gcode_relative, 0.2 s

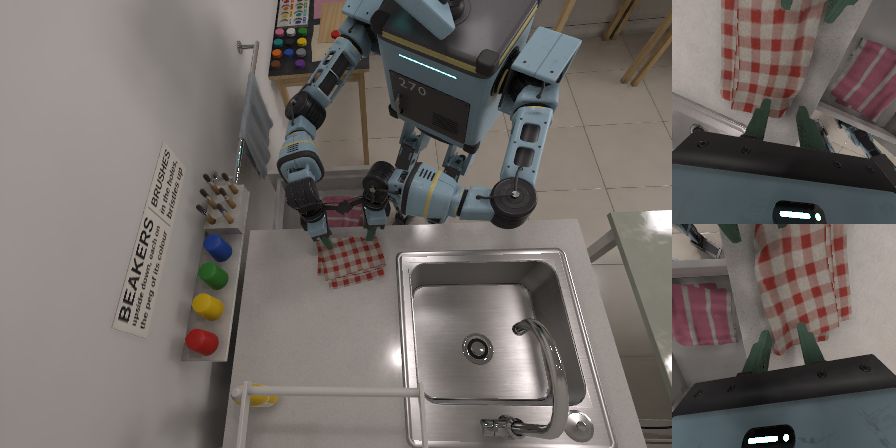R 581 -21 967, 2 27 -96, 69 69 21, 37. L 495 64 970, 29 0 -96, -68 -70 -21, 37. Base. Camera 864 366 1975, -29 -35 -89, -60 79 -11

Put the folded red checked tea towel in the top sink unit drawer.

T1 G91 G1 X0.0 Y-1.4 Z-4.2 A-3.2 B2.2 C-0.1 S36.7
T2 G91 G1 X-1.2 Y0.1 Z-4.9 A-3.0 B2.5 C-0.1 S36.7
